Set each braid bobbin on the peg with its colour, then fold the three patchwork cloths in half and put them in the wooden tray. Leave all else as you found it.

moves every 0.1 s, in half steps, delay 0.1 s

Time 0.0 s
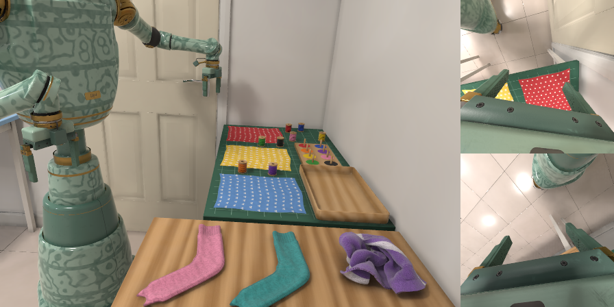C522 R388599447499600501548500587110e319563449 L480584658500600500548500588110e409519652

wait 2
R503500495498496499500
R505502489492490498500
R509504480488484497500
R515504474485480495500
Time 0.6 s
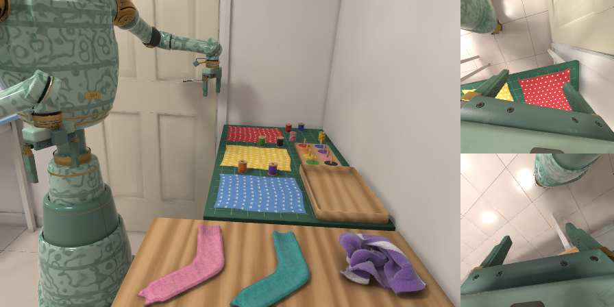C522 R389599445500600497544503590110e319563448 L480584658500600500548500588110e409519652

R518504467480472495500
R523502460473466496500e503500499
R529500454469460496500e504502502
R535496450464454496500e504502502
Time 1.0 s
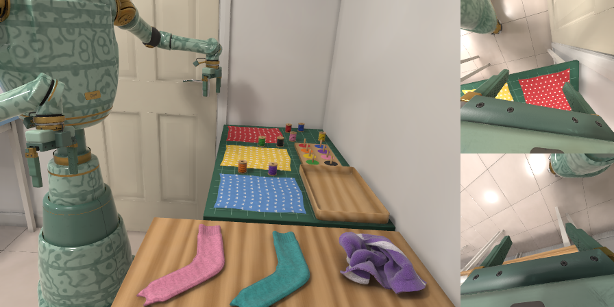C522 R393600438505598482524516596110e320563448 L480584658500600500548500588110e409519652

R541492446459446498500e504500497
R548484445452440499500e502500496
R554478446446434501500e504500497
R562470450442432506500e504500497
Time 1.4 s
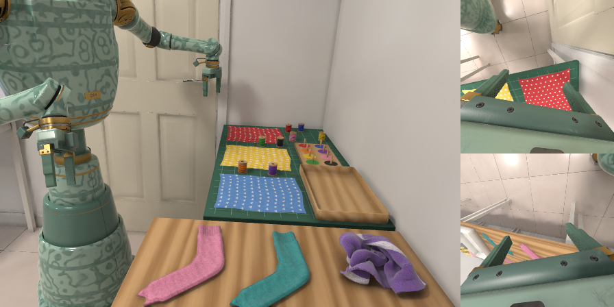C522 R402598426519589458486545588110e321563447 L480584658500600500548500588110e409519652

R568460455436426509500e506500496
R574452466430424513500e504500495
R580446480422422516500e504500495
R586440496416420518500e505498494
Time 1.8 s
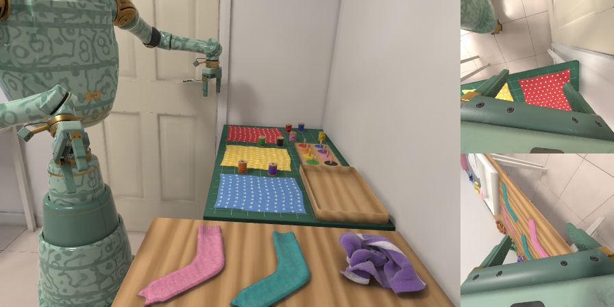C522 R417590418542565437445573539110e323564446 L480584658500600500548500588110e409519652

R589438513414420519500e506496487
R591440528412422518500e508492479
R591442541411420515500e509488471
R584450551414422513500e509484462
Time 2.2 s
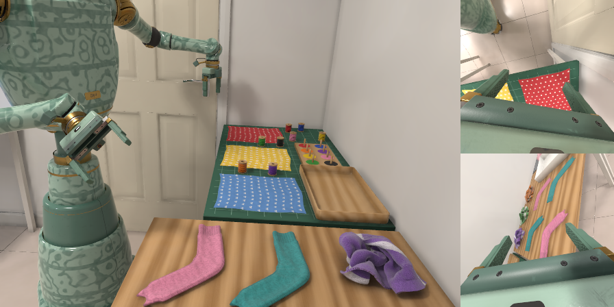C522 R436578421572533439435563457110e325563444 L480584658500600500548500588110e409519652

R576460560415422511500e511480454
R563470568419424508500e512476451
R549482574418424505500e512474451
R533494580416424504500e512472452
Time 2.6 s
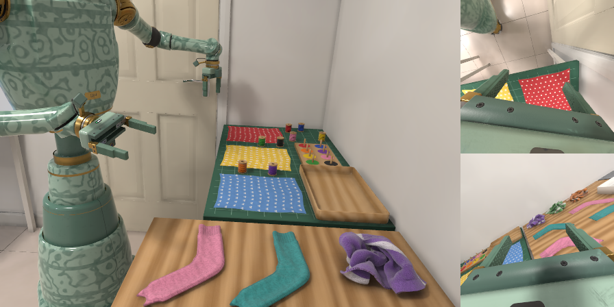C522 R451570434596512474472515405110e327559436 L480584658500600500548500588110e409519652

R514504582416424500500e511470454
R495506584416424495500e508470460
R480502590413424487500e506476468
R464494598407422476500e507482477
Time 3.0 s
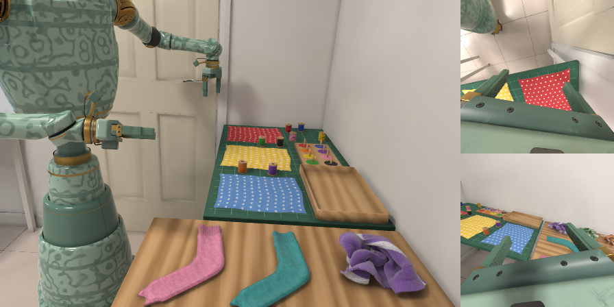C522 R453571451597509522524456414110e330553427 L480584658500600500548500588110e409519652

R450500600406422469500
R438504594404420464500
R427520580405420462500e505492489
R421534560407420463500e505494494
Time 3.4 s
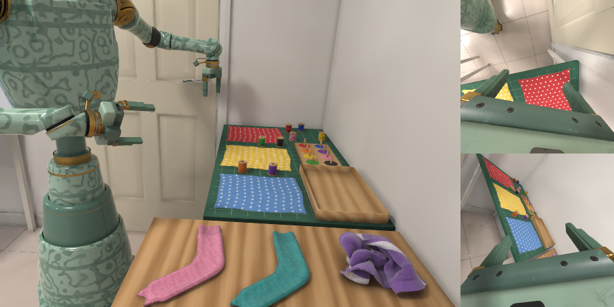C522 R443571471576519563538409482110e331550423 L480584658500600500548500588110e409519652

R421548536412422465500e504496495
R423554512416424467500e506494492
R426560492421426471500e506494492
R431558472423428475500e506494492
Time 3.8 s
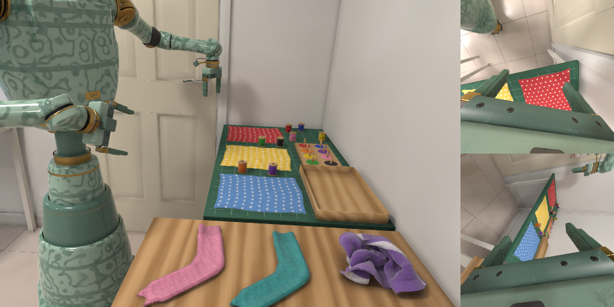C522 R427581477544549575504415553110e331549421 L480584658500600500548500588110e409519652

R437556455428430479500e505494494
R445550443433434484500e505494494
R452540433438440486500e505494494
R460532426443444490500e503494493
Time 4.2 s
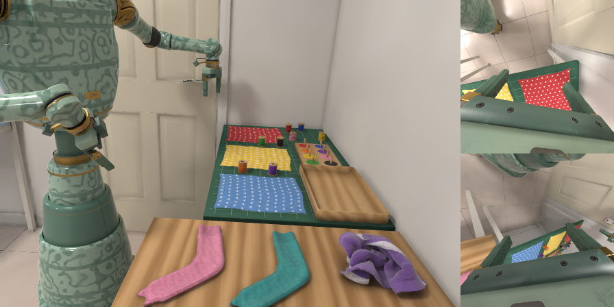C522 R414592467520579558460452578110e332548420 L480584658500600500548500588110e409519652

R465524424445448494500e505496494
R472516425450452498500e506496496
R476510429455458501500e506496496
R481504433460462501500e504496497
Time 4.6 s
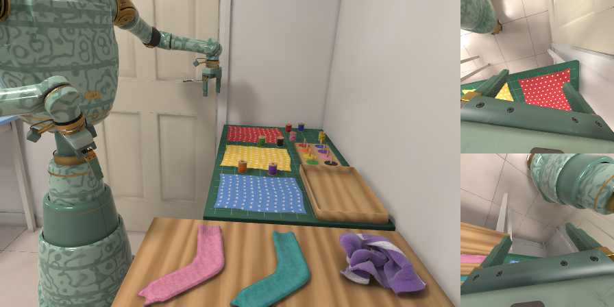C522 R407597452507595530430483570110e333547419 L480584658500600500548500588110e409519652

R485500438464466501500e502498496
R488496446471474502500e504498497
R492494456476480504500e504498497
R494494466480484504500e503498499
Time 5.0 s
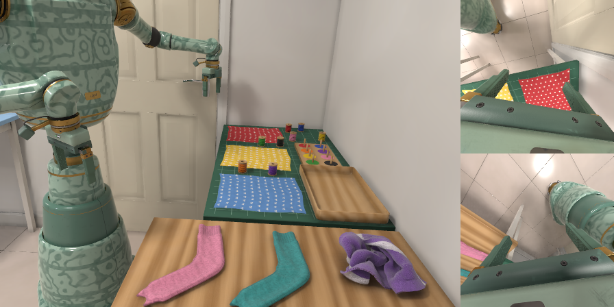C522 R404597440502600508416497555110e333547418 L480584658500600500548500588110e409519652

R495496478488488503500e502500501
R497498488493494501500
hold
hold
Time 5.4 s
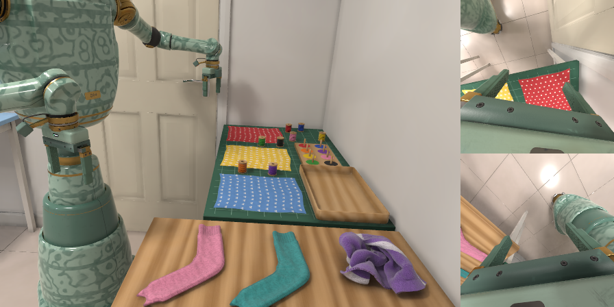C522 R404596435500600500412500548110e333546418 L480584658500600500548500588110e409519652

hold
L500500491503506499500
L501500479504514497500
R498500499 L505502467506524496500
L506502459508530497500
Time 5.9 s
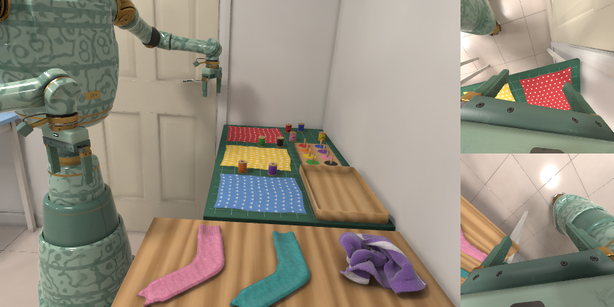C522 R404596435500600500413500549110e334546418 L480584656501600501552499586110e409519652

L506504454509534495500
L506504454509534495500
L506504454511534496500
L506502454511534496500
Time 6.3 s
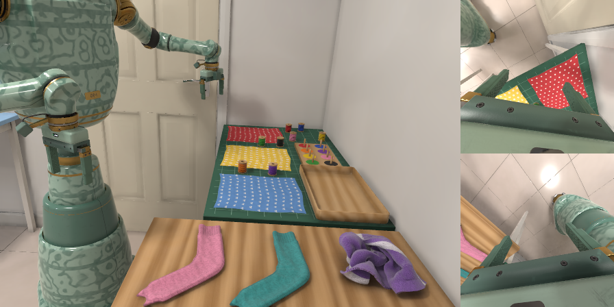C522 R404597435500600500413500549110e333546418 L482585647505600507570492571110e408520652

L508502455509534495500
L509502453509534495500
L507504452509534495500
L506504454509534495500
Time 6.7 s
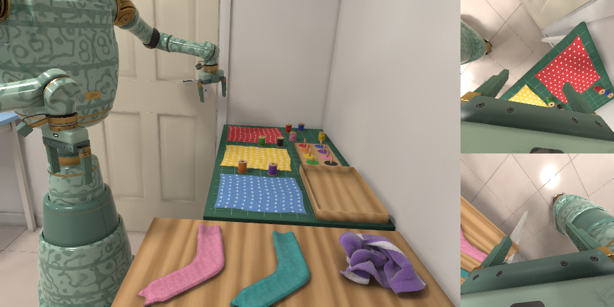C522 R404597435500600500413500549110e333546418 L484586638510599513585485551110e410520652

L506502454509534495500
L509502453509532495500
L509502453509532495500
L507502452509534495500
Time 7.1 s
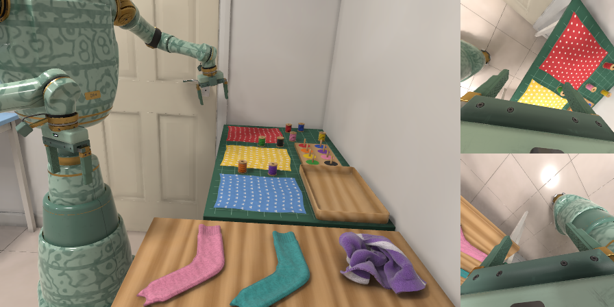C522 R404597435500600500413500549110e333546418 L485586628517597516594479527110e413519651

L507502452509534495500
L507504452509534495500
L507502452509534495500
L506502454509534495500
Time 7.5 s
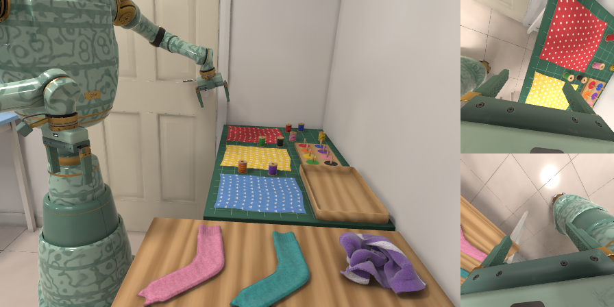C522 R404597435500600500413500549110e333546418 L487587618525595518597475502110e418518651

L507502452509532495500e530492492
L508504451509534495500e532496489
L509504453509534495500e530498488
L507502452509534495460e528502487
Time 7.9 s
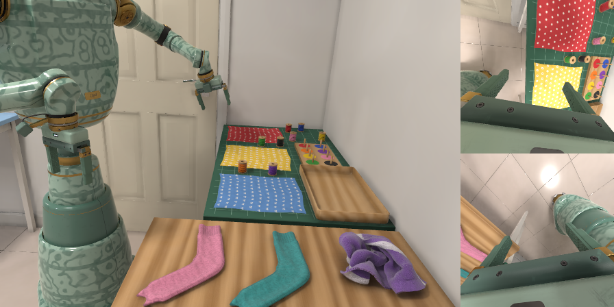C522 R404597435500600500413500549110e333546418 L489588608532593518593472476110e424516649

L507502452509532495460e523512484
L507502452508532497464e515524483
L507502452508534497500
L508502451511534496500
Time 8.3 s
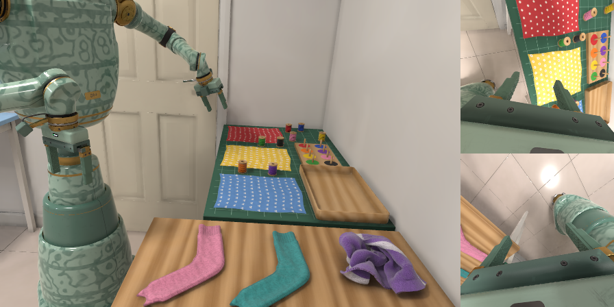C522 R404596435500600500413500549110e333546418 L491589598539591516584472453062e429518646

L508502451509534495500
L508502451509534495500
L506502450509534495500
L506502450509534495500
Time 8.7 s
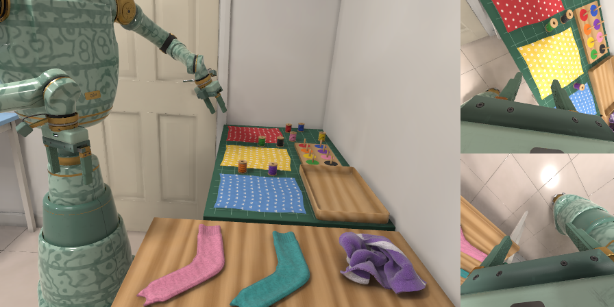C522 R404597435500600500413500549110e333546418 L492589587545589512568475431060e431525641

L508504451509534495500
L508504451509534495500
L506504450509534495500
L505502452509532495500
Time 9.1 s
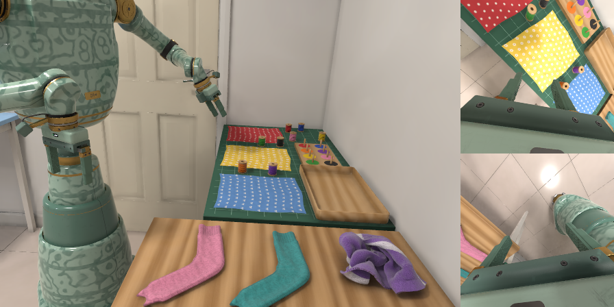C522 R404597435500600500413500549110e333546418 L494590577550586506548478415060e433532636

L505502452509534495500
L505502452509534495500
L506504450509534495500
L506504450509534495500
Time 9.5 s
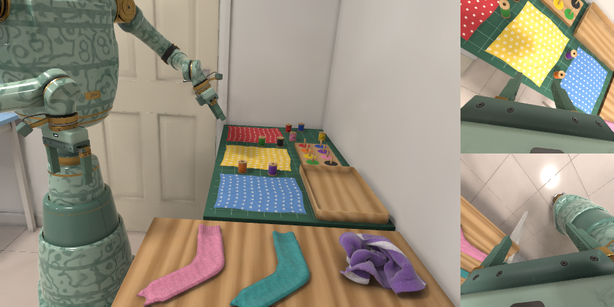C522 R404597435500600500413500549110e333546418 L495591566553585499525483405060e435536632

L506502450509534495500
L506502450509532495500
L506502450509532495500
L504502449509534495500
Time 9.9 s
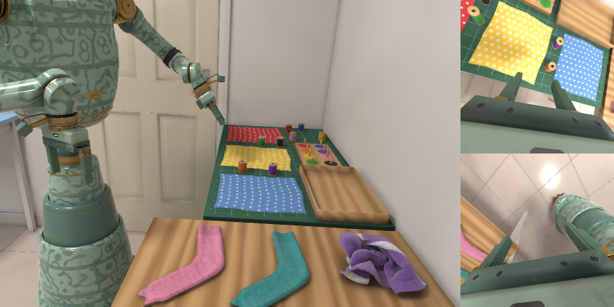C522 R404597435500600500413500549110e333546418 L497592555555583492501490401060e438539626

L503504451509534495500
L503504453509532495500
L503502461508528497500
L503500470505520498500
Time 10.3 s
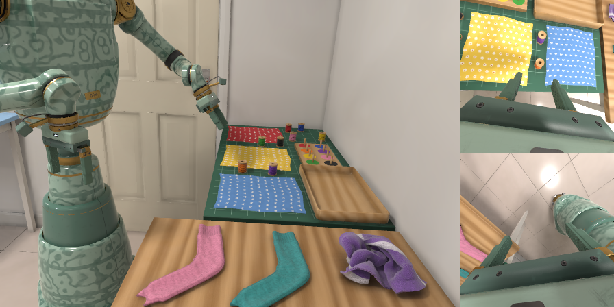C522 R404597435500600500413500549110e333546418 L498592545555582485477497403060e441541621

L501500485503510499500
hold
hold
hold
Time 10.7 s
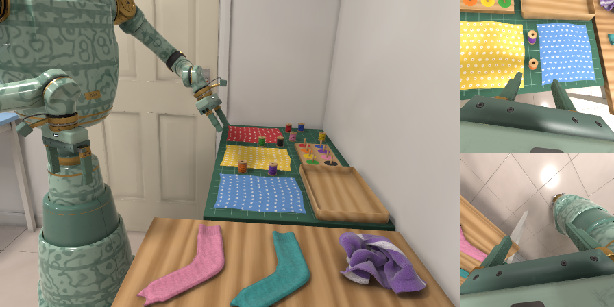C522 R404597435500600500413500549110e333546418 L498593541554582482468500405060e443541619

hold
L500498500
R500498500
Re503506493 Le499510502
Re503510488 Le503516504
Re504514486 Le505518504
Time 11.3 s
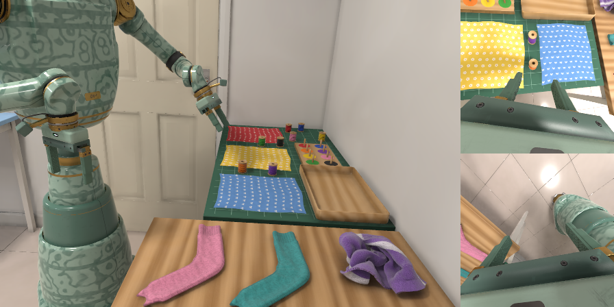C522 R404597435500600500413500548110e334547418 L498593541554582482468500405060e443542619

R500496500e506512487 Le507516503
Re508514484 Le509520504
Re509516482 L500496500e511522505
Re510518478 Le513526506
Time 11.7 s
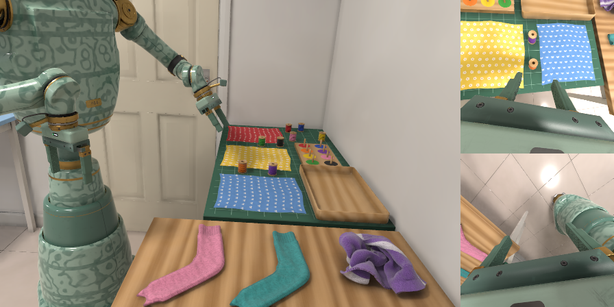C522 R404596435500600500413500549110e335550415 L498593541554582482468500405060e444546620

Re511518477 Le514528504
Re512518475 Le514530502
R499498502e514516476 Le516528503
Re514516476 Le516528503
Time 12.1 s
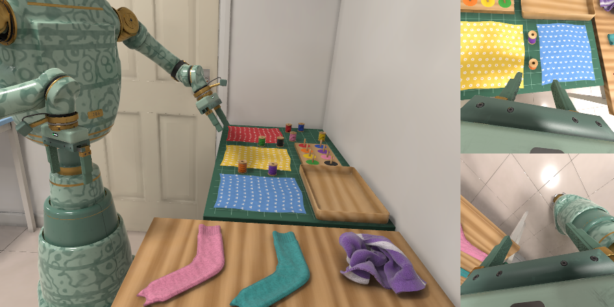C522 R404596435500600500413500549110e337553410 L498592541554582482468500405060e447552620

Re514514476 Le515528501
Re514514476 Le515528501
Re516514476 Le517528501
Re516514476 L500500500e518528500
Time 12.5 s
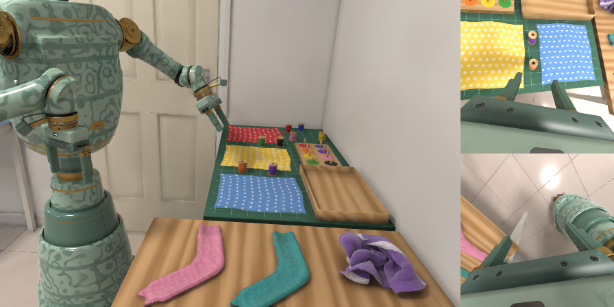C522 R404596435500600500413500549110e339557405 L498592541554582482468500405060e450557621

R500500500e516512476 Le518526500
Re515512478 L498500499e518526500
R497502501e514510480 Le519524498
Re513510482 Le516522499
